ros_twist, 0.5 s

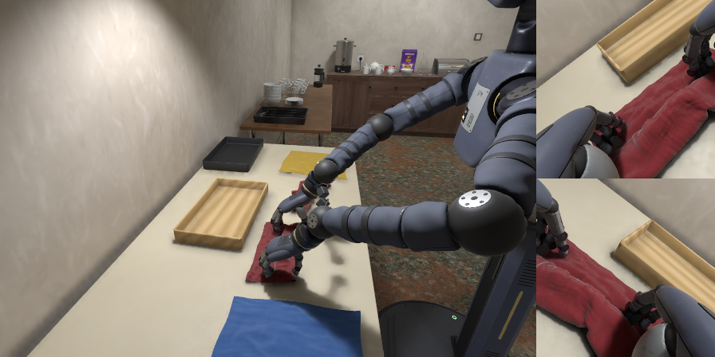R 570 172 819, -5 11 -99, 96 27 -2, 57, tips 15 8 125, 21 80 126, 4 81 125, -13 83 122, -28 75 109. L 545 336 820, -2 -13 -99, -100 1 2, 63, tips 15 -14 124, 21 -104 125, 4 -79 126, -12 -77 121, -27 -77 109. Base. Camera 375 970 1409, 29 -85 -44, -95 -32 -1

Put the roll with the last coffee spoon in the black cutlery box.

right_twist: {linear: {x: -0.007, y: -0.001, z: -0.004}, angular: {x: 0.00, y: 0.00, z: 0.00}}
right_gripper: {position: 0.040}
right_thumb: {thumb_x: 0.000, thumb_y: 0.014, thumb_z: 0.000}
right_index: {index_x: 0.000, index_y: -0.017, index_z: 0.000}
right_middle: {middle_x: 0.000, middle_y: -0.016, middle_z: 0.000}
right_ring: {ring_x: 0.000, ring_y: -0.015, ring_z: 0.000}
right_little: {little_x: 0.000, little_y: -0.016, little_z: 0.000}
left_twist: {linear: {x: -0.007, y: -0.002, z: -0.005}, angular: {x: 0.00, y: 0.00, z: 0.00}}
left_gripper: {position: 0.053}
left_thumb: {thumb_x: 0.000, thumb_y: -0.008, thumb_z: 0.000}
left_index: {index_x: 0.000, index_y: 0.000, index_z: 0.000}
left_middle: {middle_x: 0.000, middle_y: 0.016, middle_z: 0.000}
left_ring: {ring_x: 0.000, ring_y: 0.016, ring_z: 0.000}
left_little: {little_x: 0.000, little_y: 0.013, little_z: 0.000}
cmd_vel: {linear: {x: 0.000, y: 0.000}, angular: {z: 0.000}}
